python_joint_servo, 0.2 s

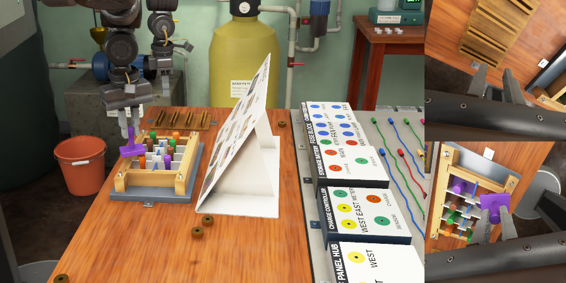R joints 96 14 -115 118 -67 -6 71, 416 -116 158, 0 0 -100, -87 -50 0, 17. L joints 94 33 -122 109 -61 -6 -6, 471 250 121, 0 0 -100, 18 -98 0, 27. Torso joints 829. Base. Camera 604 -1092 624, 1 89 -45, 100 -2 -2
right.servo_j([1.670, 0.252, -2.007, 2.055, -1.162, -0.098, 1.240])
right.gripper.move(0.017)
left.servo_j([1.644, 0.571, -2.125, 1.904, -1.059, -0.104, -0.106])
left.gripper.move(0.027)
torso.move(0.829)
base.move(0.000, 0.000, 0.000)

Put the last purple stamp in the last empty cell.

right.servo_j([1.645, 0.176, -1.968, 1.947, -1.184, -0.079, 1.499])
right.gripper.move(0.012)
